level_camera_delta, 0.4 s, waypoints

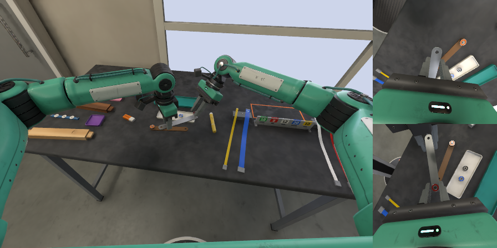R 39 457 496, -51 81 -27, -45 2 89, 21. L -75 472 439, 0 100 0, -44 0 90, 24. Camera 564, 0 73 68, 100 0 0

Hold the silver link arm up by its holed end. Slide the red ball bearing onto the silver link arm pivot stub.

R501502501500500501480 L501500500500499500476
